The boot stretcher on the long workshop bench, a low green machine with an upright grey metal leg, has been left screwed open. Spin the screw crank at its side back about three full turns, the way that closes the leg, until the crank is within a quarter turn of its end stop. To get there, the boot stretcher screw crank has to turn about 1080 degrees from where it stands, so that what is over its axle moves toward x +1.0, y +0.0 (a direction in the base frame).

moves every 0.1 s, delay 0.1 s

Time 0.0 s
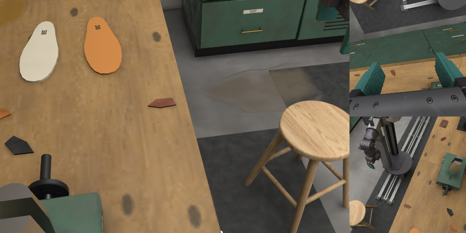C546 R572612413500600500518500402094e581563390

hold
R493500501501498501500
R483500502502494503500
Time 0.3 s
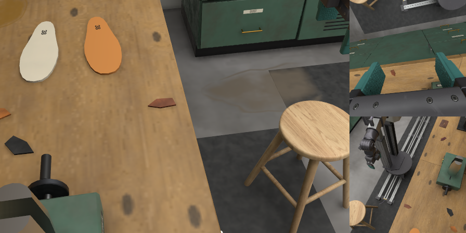C546 R571612413500600501519501402094e580563390

R466500503504489505500
R449499505506484508500
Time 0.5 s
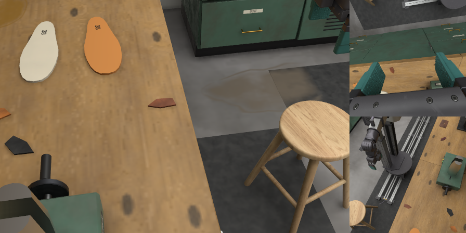C546 R565612414496600503525504403094e577563389

R438498505507480510500
R435497503507479511500
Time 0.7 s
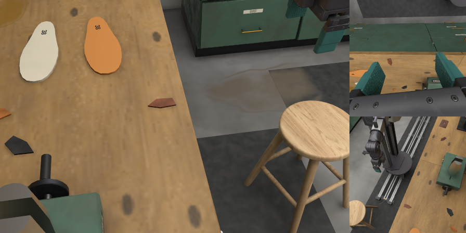C546 R552611415489599507538510408094e569563389

R434496501507478511500
R433495500507478511500
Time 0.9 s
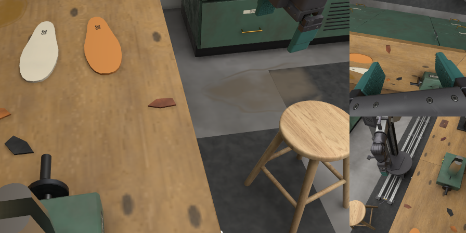C546 R543611415483598508547516413094e565563389

R432494499507478511500
R433493497507479511500
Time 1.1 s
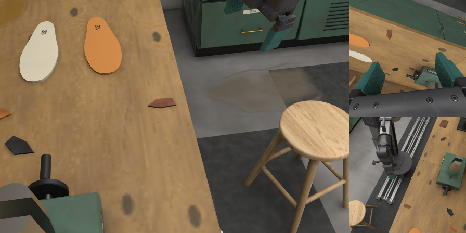C546 R525609415472596510562526426094e552563389

R434492495507479511500
R435492493508479511500
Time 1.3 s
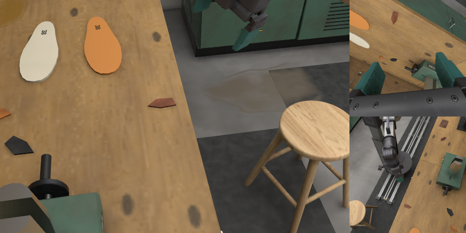C546 R512608414464593510570534437094e544563389

R434491492508479511500
R435490490507479511500
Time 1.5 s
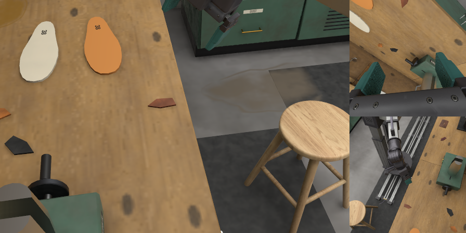C546 R498606412456589509576542450094e536563388

R436490488507478511500
R437489487507479511500
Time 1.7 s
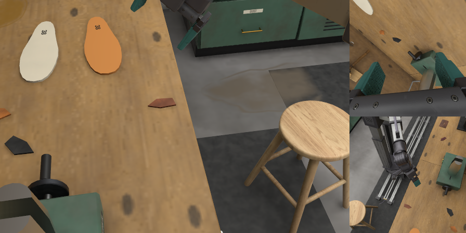C546 R485605410449586506579550464094e527563388

R438489486507479511500
R439488484507478511500
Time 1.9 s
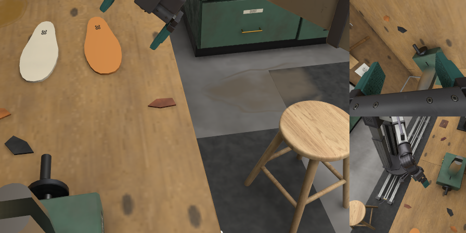C546 R476603408444583503579555475094e523563388

R441488483507478511500
R444488482507479511500
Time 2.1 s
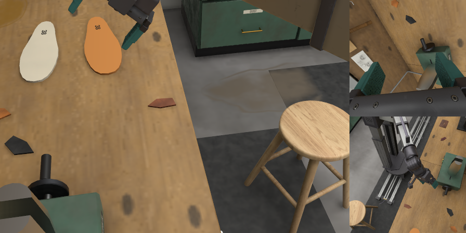C546 R460600403436577496577563494094e510563388

R453490485506483509500
R467493489504488507500
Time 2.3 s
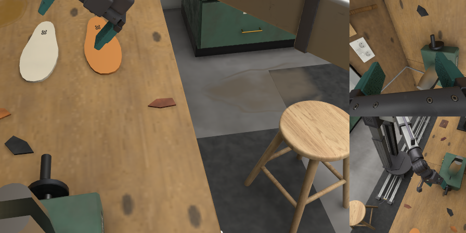C546 R450599400432573491573568507094e502563388

R483495494502493504500
hold
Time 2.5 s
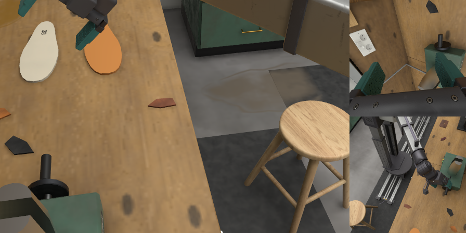C546 R446598398431571489570570512094e499563388

R499499499
hold
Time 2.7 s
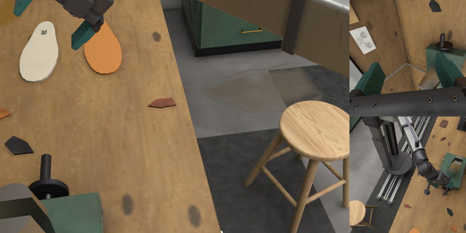C546 R446597398430571488570571512094e499563388

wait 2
R500502500
R500506500e500507500
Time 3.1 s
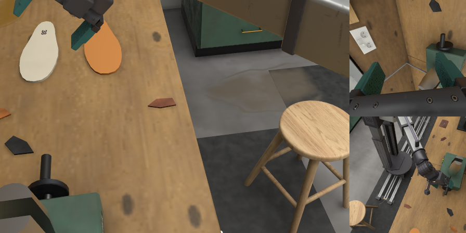C546 R446598398430571488570571512094e499563388

R500511500e500512500
R500516500e500517500
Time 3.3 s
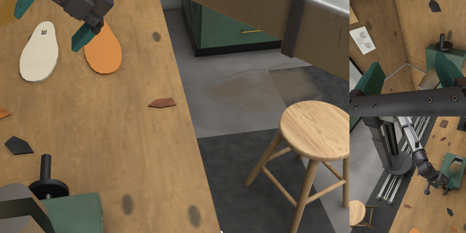C546 R446600398430571488570571512094e499565388

R500521500e500520500
R500524500e499523500
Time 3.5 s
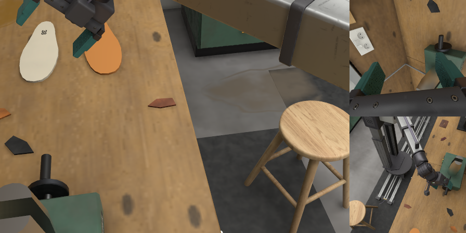C546 R446604398430571488570570512094e499569388

R500528500e498524500
R500530500e497523500
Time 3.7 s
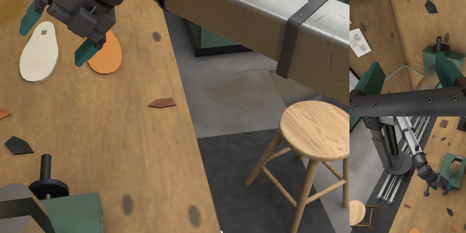C546 R446609398431571488570570512094e498574388

R500529500e498523500
R500527500e500523500
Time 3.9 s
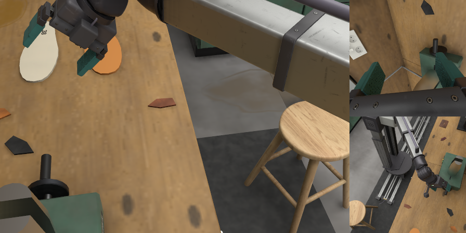C546 R446614398432572489571569512094e498579388

R500527500e500523500
R500527501e500523501
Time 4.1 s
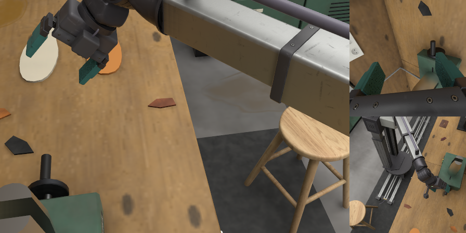C546 R446618398432572488571569512094e498582388

R500527501e500523501
R500527500e500523500
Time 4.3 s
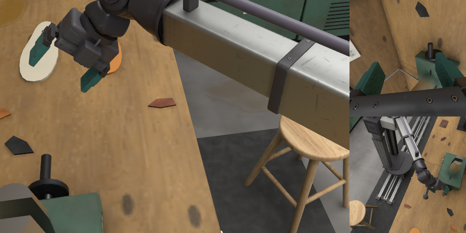C546 R446624398432572488571569512094e498589388

R500527500e500523500
R500527500e500523500
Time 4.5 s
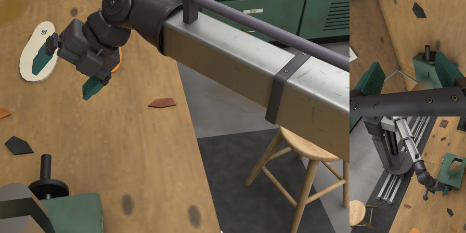C546 R446629398432572488571569512094e498594388

R500527500e500523500
R500527500e500523500
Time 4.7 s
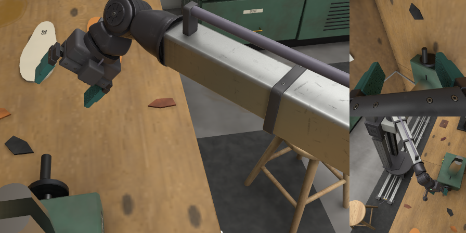C546 R446634398432572488571569512094e498599388

R500527500e500523500
R500528500e499523500
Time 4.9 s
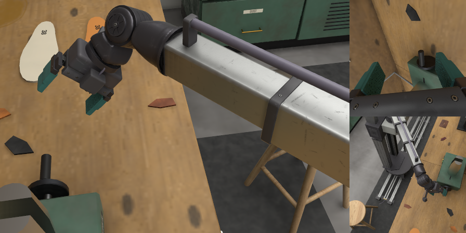C546 R446639398432572488571569512094e498604388

R500527500e500523500
R500528500e500523500
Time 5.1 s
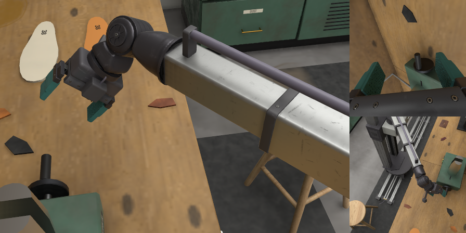C546 R446644398432572488571569512094e498609388

R500528500e500523500
R500527500e500523500
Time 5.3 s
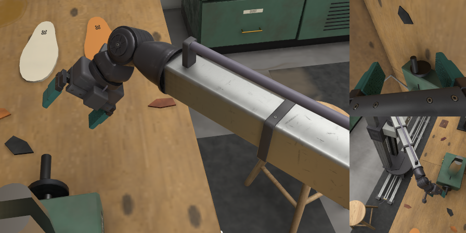C546 R446649398432572489571569512094e498614388

R500526500e500523500
R500527500e500523500
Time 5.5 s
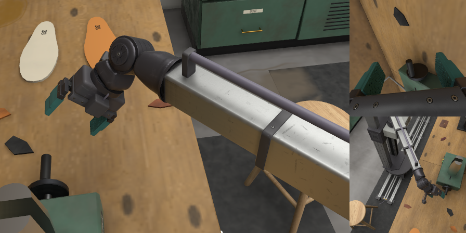C546 R446654398432572488571569512094e498619388

R500527500e500523500
R500526500e500523500
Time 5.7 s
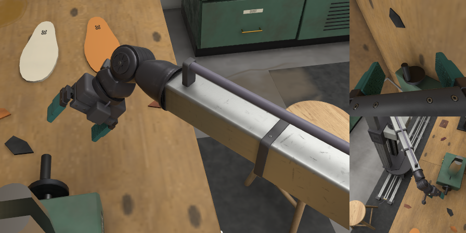C546 R446659398432572488571569512094e498624388

R500523500e502524500
R500519500e502521500
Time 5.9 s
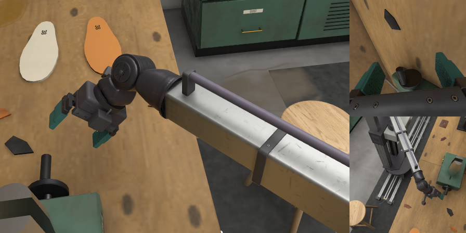C546 R446664398431571488570570512094e498629388

R500513500e501515500
R500507500e501508500
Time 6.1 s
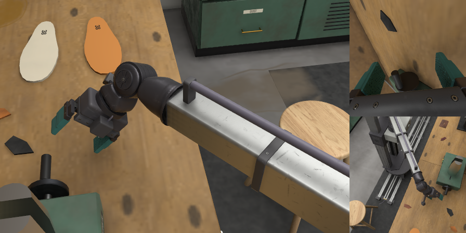C546 R446667398430571488570571512094e499633388

hold
hold
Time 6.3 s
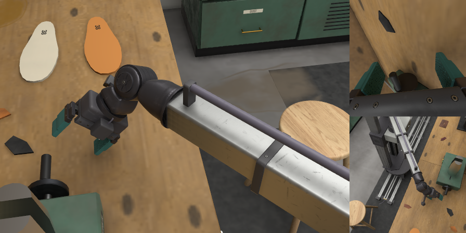C546 R446668398430571488570571512094e499633388

hold
R488499497500500501487
R475498493500500502473
